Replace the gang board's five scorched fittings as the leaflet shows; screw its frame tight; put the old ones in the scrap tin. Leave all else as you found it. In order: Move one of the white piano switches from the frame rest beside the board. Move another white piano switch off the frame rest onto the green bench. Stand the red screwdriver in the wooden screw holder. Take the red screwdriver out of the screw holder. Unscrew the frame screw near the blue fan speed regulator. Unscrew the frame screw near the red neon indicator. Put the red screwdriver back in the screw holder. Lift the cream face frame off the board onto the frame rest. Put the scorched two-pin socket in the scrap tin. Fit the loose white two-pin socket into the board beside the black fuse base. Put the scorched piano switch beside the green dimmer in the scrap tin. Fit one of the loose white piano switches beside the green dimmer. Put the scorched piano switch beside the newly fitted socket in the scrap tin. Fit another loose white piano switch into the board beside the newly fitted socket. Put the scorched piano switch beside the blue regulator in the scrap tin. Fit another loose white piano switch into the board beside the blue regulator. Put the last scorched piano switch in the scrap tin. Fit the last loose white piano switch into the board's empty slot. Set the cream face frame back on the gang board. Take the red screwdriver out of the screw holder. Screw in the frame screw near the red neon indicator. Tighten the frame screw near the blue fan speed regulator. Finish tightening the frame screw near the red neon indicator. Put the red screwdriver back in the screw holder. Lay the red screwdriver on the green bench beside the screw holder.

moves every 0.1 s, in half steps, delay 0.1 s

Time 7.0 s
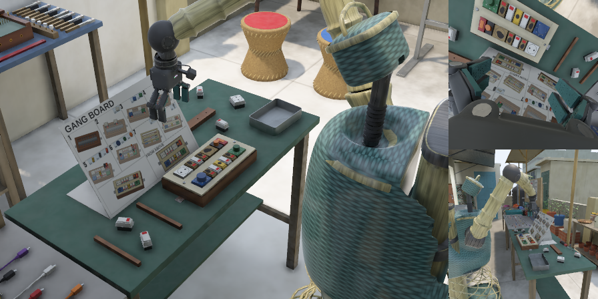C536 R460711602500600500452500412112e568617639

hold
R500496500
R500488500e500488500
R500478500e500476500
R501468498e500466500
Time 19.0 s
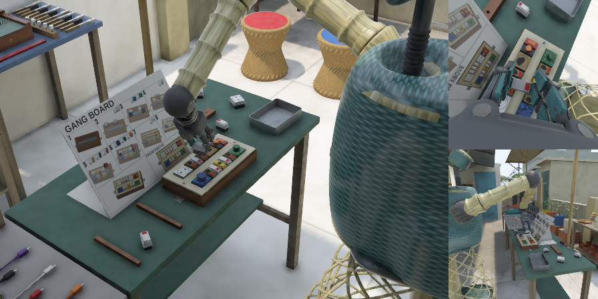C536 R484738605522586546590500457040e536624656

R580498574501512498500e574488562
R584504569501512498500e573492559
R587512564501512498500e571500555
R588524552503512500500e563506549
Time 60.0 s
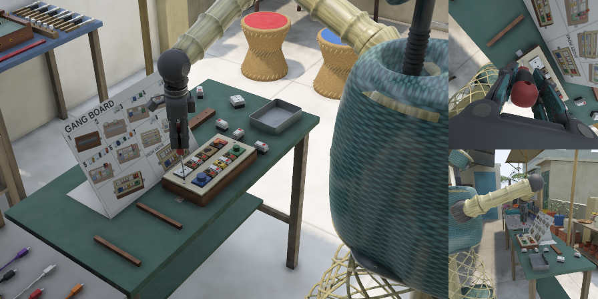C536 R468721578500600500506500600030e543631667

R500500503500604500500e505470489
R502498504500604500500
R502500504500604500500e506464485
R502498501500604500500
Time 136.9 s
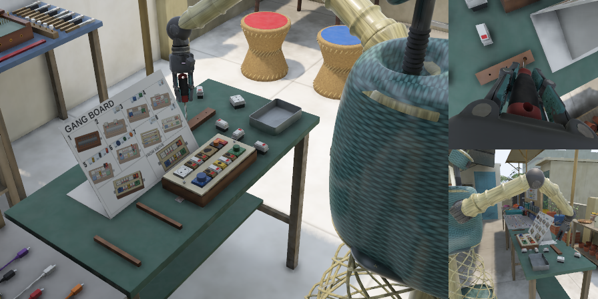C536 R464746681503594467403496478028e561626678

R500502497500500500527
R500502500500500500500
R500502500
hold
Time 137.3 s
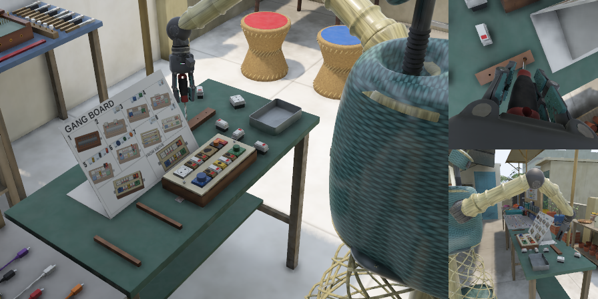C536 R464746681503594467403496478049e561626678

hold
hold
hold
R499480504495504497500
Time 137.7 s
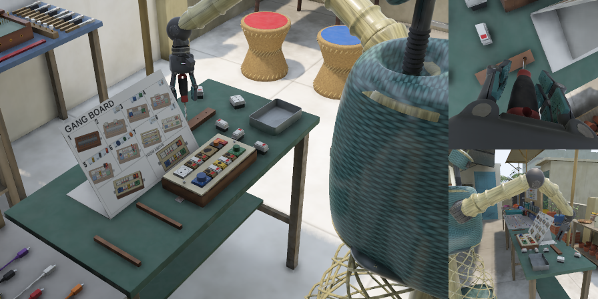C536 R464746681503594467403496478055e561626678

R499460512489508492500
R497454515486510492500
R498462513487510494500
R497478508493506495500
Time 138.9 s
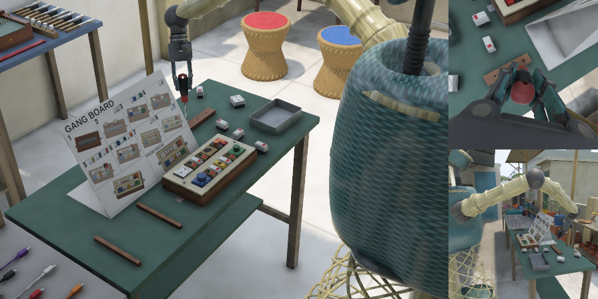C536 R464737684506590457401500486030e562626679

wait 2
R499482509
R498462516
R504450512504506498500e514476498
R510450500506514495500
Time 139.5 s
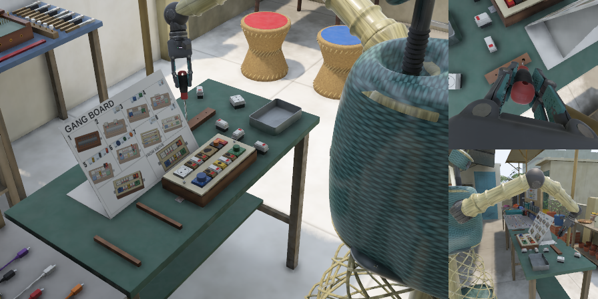C536 R464733686506590457401500486030e562625679

R522456479508526489500
R534464458512538484500
R545472443515548482500
R549474437517552483500
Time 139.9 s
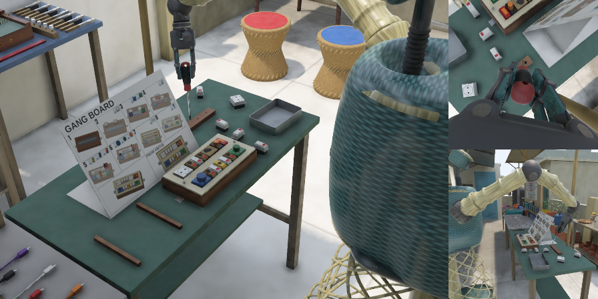C536 R468724682505592462400508505030e567613675

R551476435517552483500e519408438
R549478437517552483500
R548480436516554484500
R548480436515554486500
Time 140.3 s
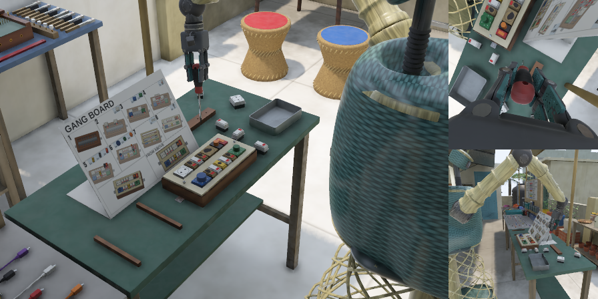C536 R479719669503596472412516545030e571593661

R549478434515554489500
R549478434514554490500e505426396
R551480435514556490500e504434390
R549480437516556492500e500438382
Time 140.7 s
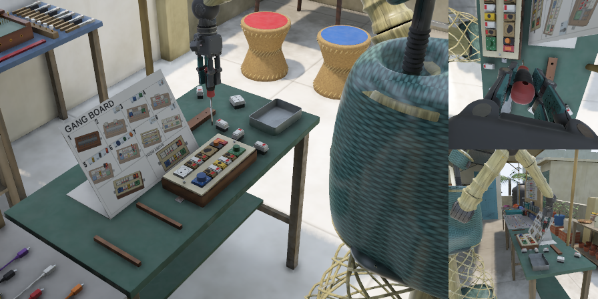C536 R489715654502598482439515578030e572575639

R548480436515556493500e500442375
R549480434513554495500e502450369
R548482439514552498500e505460371
R544488445513550499500e504470383
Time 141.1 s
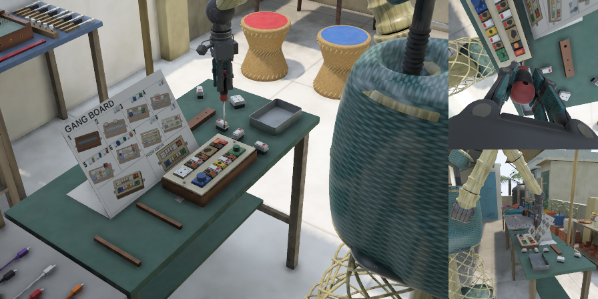C536 R500711641501600493478507597030e572563612

R530502460508536499500
R517514475504522498500
R507514490501510498500
hold
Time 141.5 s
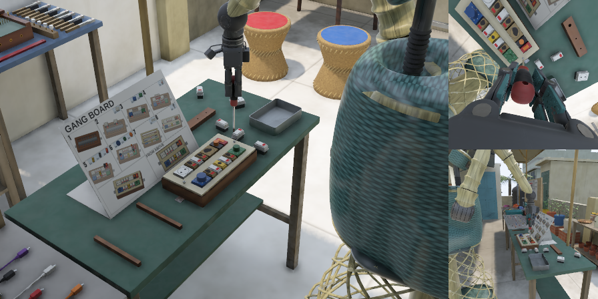C536 R507711631500600500506500600030e572559593

hold
hold
R498514499
R498528499
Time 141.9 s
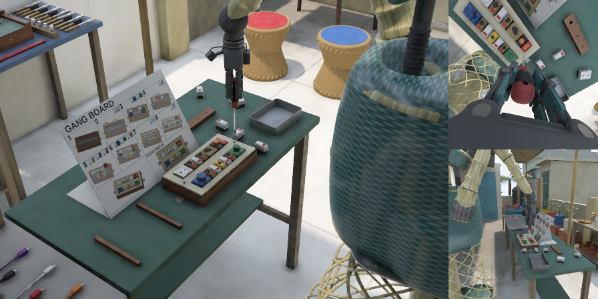C536 R507711631500600500507500600030e571559593

R498532499
R498526499
R501522498
R500518500
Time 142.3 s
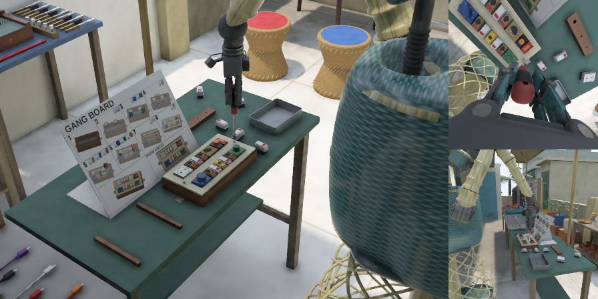C536 R507718631500600500507500600030e566562595

R500510500
hold
hold
hold
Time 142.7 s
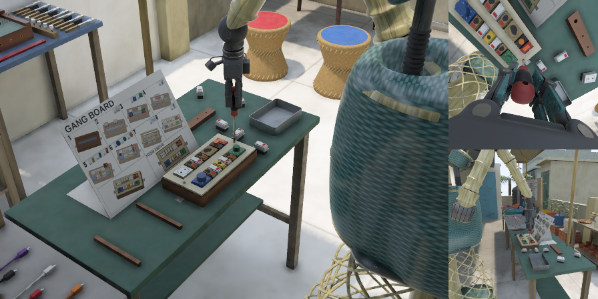C536 R507719631500600500507500600030e565562595

R500508500499454502500e517502546
R500508500499406502500e531502581
R500508503497390500500e537504597
R500504503497388500500e540508599
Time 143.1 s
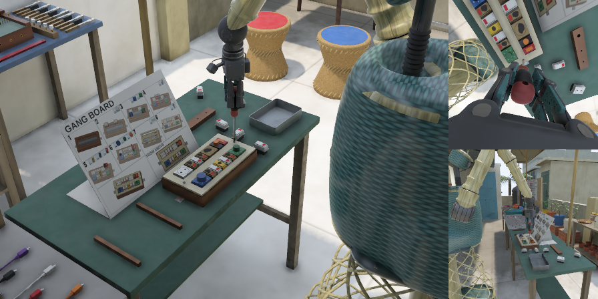C536 R507719631500600501473499596031e568562602

R500504500497388500500
R500504500497388500500
R500504500497388500500e539524604
R500504500496388499500
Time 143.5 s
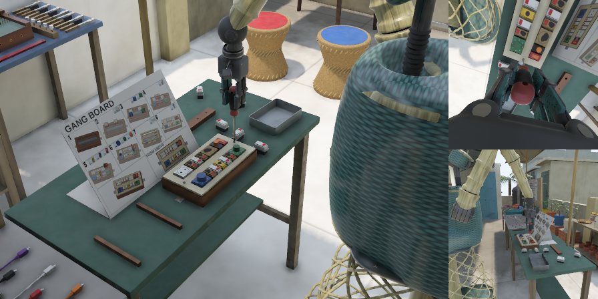C536 R507720631500600501411500545030e576564620

R502504501496388499500
R502504501496388499500e540542606
R501502498497386498500
R502502501497388498500e537556604
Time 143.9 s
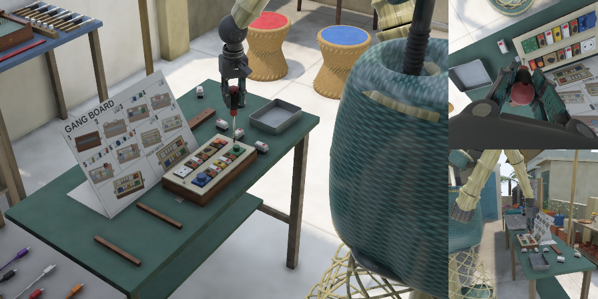C536 R507720631499600501407500464030e584570640

R502502501497388498500
R503502502498388499500e533562592
R502502501500388497500
R502502501500388497500e521562571
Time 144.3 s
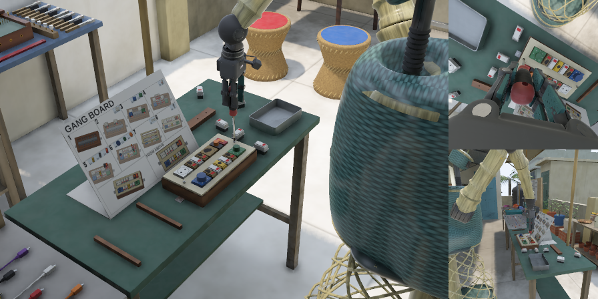C536 R507720631499600500465500406030e592581659

R502502501501388498500e518560564
R500502503501388498500
R500502503501388498500e510552549
R500500503503388500500
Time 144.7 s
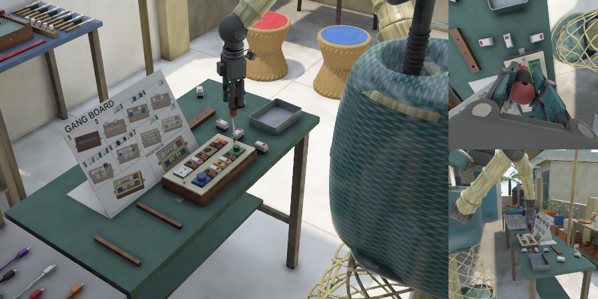C536 R507720631500600499546499411030e597594673

R500500503503390500500e509546536
R499500502504392501500
R499500502503394502500e506540529
R499500502502394501500
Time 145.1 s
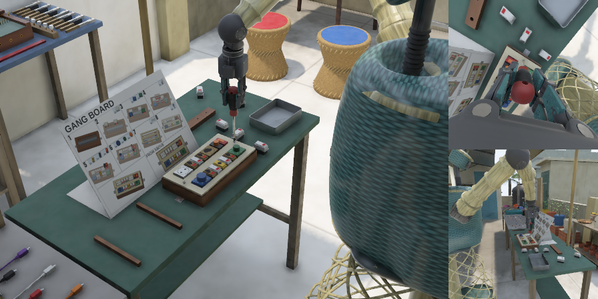C536 R507720631500600499596499473030e599604682

R500500500502394501500e507536525
R500500500502394501500
R500500500502394501500e505534521
R500500500502394501500
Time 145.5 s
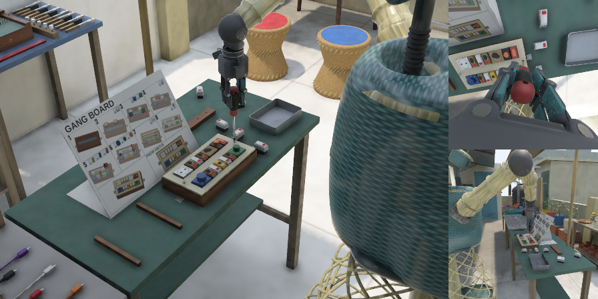C536 R507720631500600500586500550030e601612687

R500500500502394501500e505532518
R500500500503394500500
R500500503503418500500
R500500503503460500500
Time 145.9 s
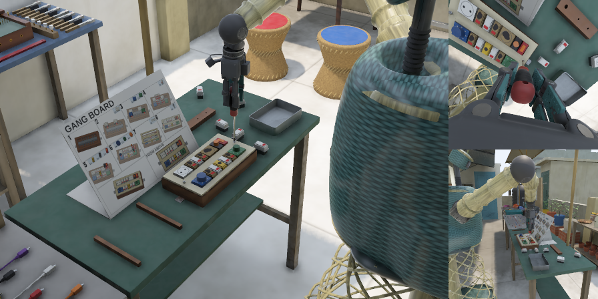C536 R507720631499600499524501597030e602619692

hold
hold
R500494497e493496495
R498488496504508498500
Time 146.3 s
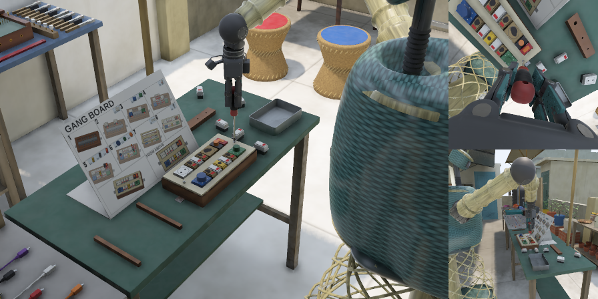C536 R507720631499600498506502600030e603620692

R498490496503546500500
R498494499500584500500e498474486
R500496500500602500500
R502500504500606500500e499470484
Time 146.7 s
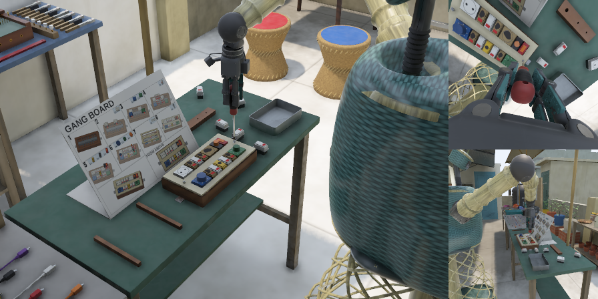C536 R507718631500600500538500592030e602617690

R502500501500606500500
R502498501500606500500e497470480
R502498501501606498500
R504498501500606500500e496464475
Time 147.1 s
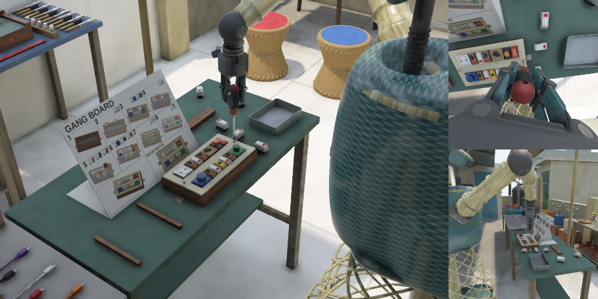C536 R507718631500600500593500537030e601610686

R503498500502606501500
R504498498502606501500e495460469
R504498498500606500500
R504500498500608500500e490456461
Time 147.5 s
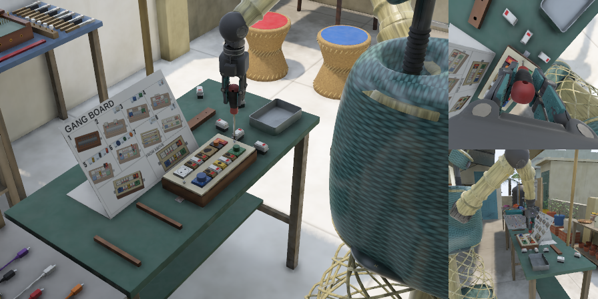C536 R508718632500600500591500459030e600601680

R502500497500610500500
R502500494500610500500e483448451
R502498494500612500500
R501498496500612500500e479446439
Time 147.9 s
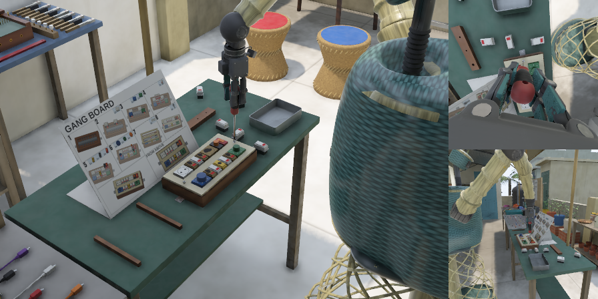C536 R508718631500600500533500405030e598591671

R501498496500610500500
R501498496500610500500e473446427
R499498494501612498500
R498500496501612498500e467450415
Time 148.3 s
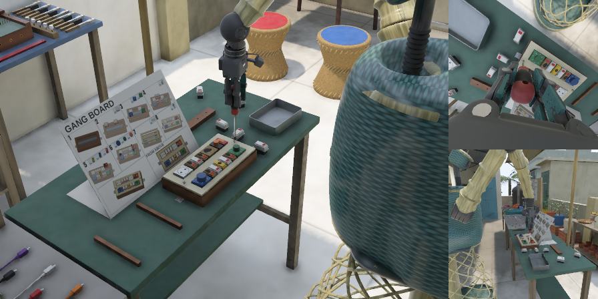C536 R508718630500600500451500413030e593578656

R497500498500610500500
R497500498500610500500
R497498498500610500500e463464410
R497498498501610498500
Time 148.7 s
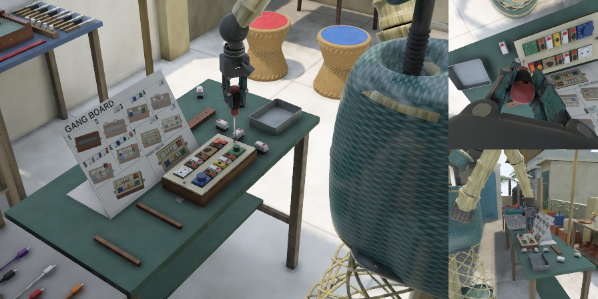C536 R508718630500600499402500478030e585568637

R497498500501610498500e462476412
R497498500502610501500
R497500500502610501500e464486416
R497500500501610498500
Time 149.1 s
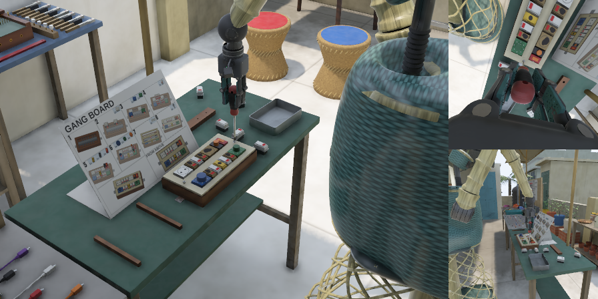C536 R507718630500600500418500558030e576563618

R496500502501610498500
R498500503500610500500e464500419
R499498502502586501500
R500498500500542500500
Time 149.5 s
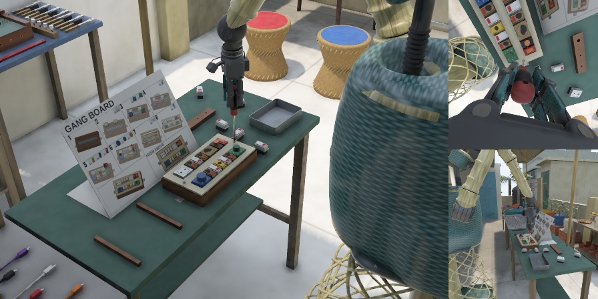C536 R506718631500600500488500599030e568562600

R500498500500510500500
hold
hold
hold
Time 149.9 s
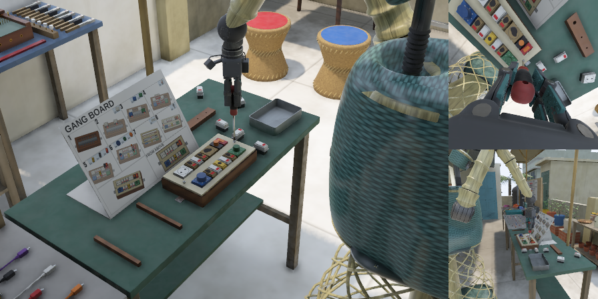C536 R506718631500600500507500600030e566562595

R501502498
R501506498
R501510498
R501512498
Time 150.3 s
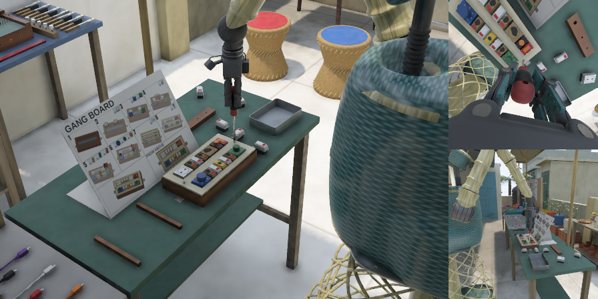C536 R506719631499600500507500600030e566562595

R501510498
hold
hold
R501500498e505500511
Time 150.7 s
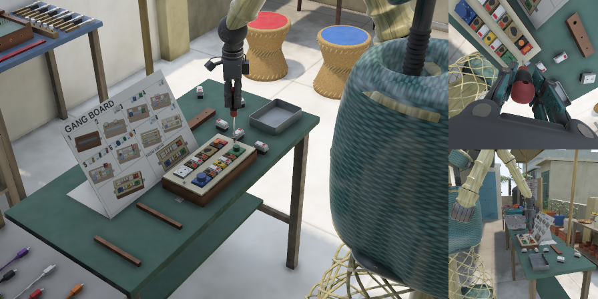C536 R506719631499600501507499600030e565562595

R501492496
hold
R500498497
R499508502
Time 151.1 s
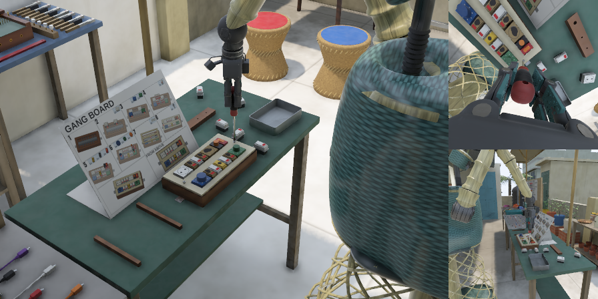C536 R506718630500600500506500600030e566562595

R499514502
R500516500
hold
hold
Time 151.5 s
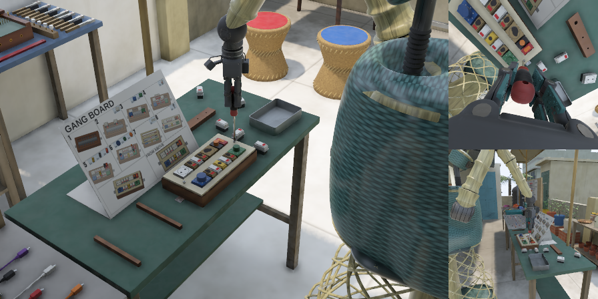C536 R506718630500600500506500600030e566562596

hold
R499506502
R499498502
hold
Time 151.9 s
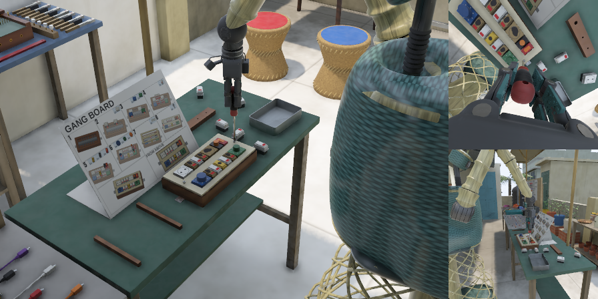C536 R506718630500600500506500600030e566562596

R500502500
R501508498
R500514500
hold
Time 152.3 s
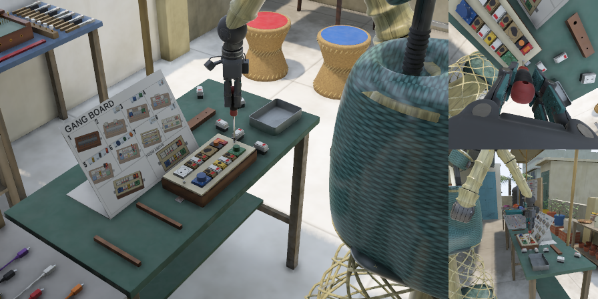C536 R506719631499600501507499600030e565562595

R501510498
hold
hold
R500508500498454499500e513502548
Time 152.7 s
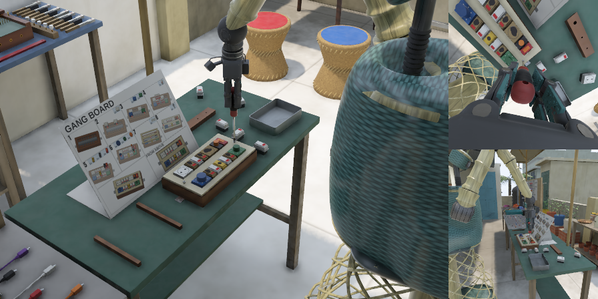C536 R506719631499600501507499600030e565562595

R500506500498408499500e530502582
R503506502496390499500
R506506502494388501500
R504506501496386502500e540512599
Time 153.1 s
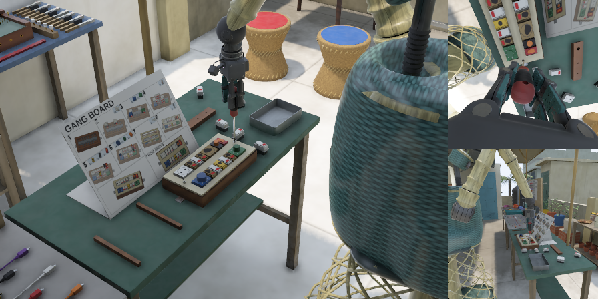C536 R506719630500600501455499589030e570562607

R503506500497386500500e537518600
R503506500497388500500e538524603
R504506501496388499500e542532608
R503506502496388499500e542538610
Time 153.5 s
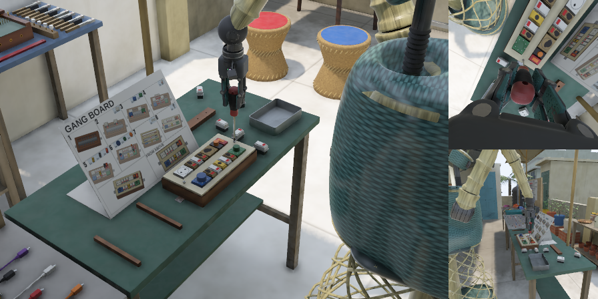C536 R507719630500600501403500526030e578565625

R503506502496388499500
R503506502497386498500e537550607
R503506502498386499500e537556604
R503506502498388499500
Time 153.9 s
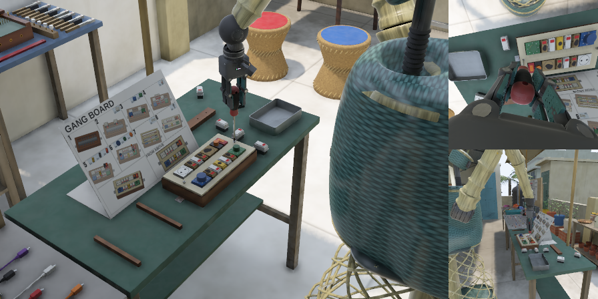C536 R507720631500600501416500445030e587572645

R503506502498388499500e529564591
R500506503500388497500
R500506503500388497500e520564575
R500506503500388497500
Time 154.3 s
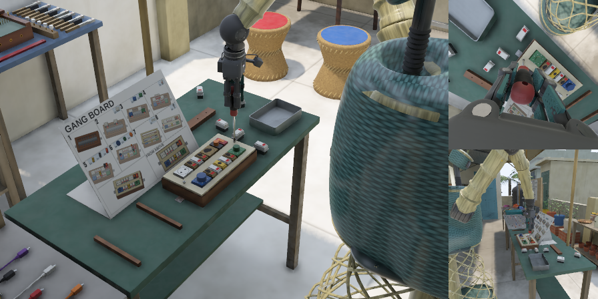C536 R507720631499600500485500401030e593584663

R502506501501386498500e514560556
R500506500501386498500
R500506500501388498500e511552544
R500506500500390500500
